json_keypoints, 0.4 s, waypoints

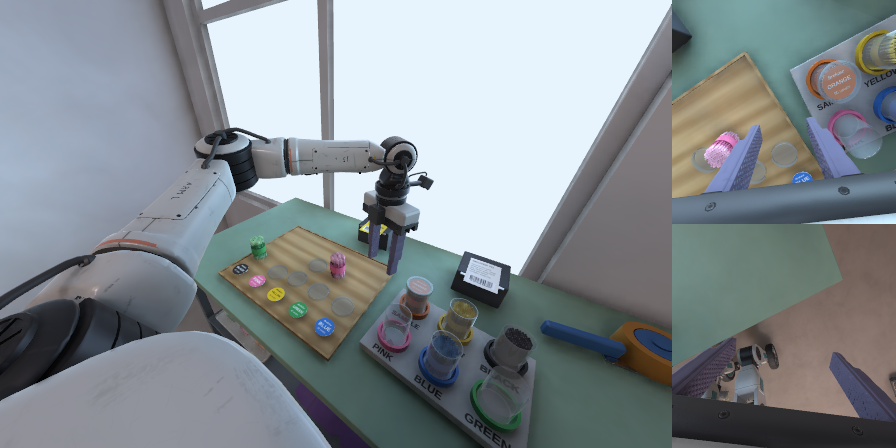R 330 -400 273, 0 0 -100, -42 -91 0, 128. L 509 304 136, 0 0 -100, -23 -97 0, 61. Base. Camera 131 66 502, 58 63 -52, 73 -68 0
{"right": {"points": [329.8, -399.5, 392.8, 360.7, -332.6, 272.6, 298.6, -466.9, 273.0]}, "left": {"points": [509.0, 303.9, 255.9, 499.4, 264.2, 136.0, 517.9, 343.4, 135.9]}, "base": [0.0, 0.0, 0.000]}

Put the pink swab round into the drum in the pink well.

{"right": {"points": [329.7, -399.4, 393.1, 360.6, -332.7, 272.8, 298.4, -467.0, 273.4]}, "left": {"points": [482.6, 439.5, 235.7, 473.3, 400.2, 115.8, 490.9, 478.5, 115.6]}}
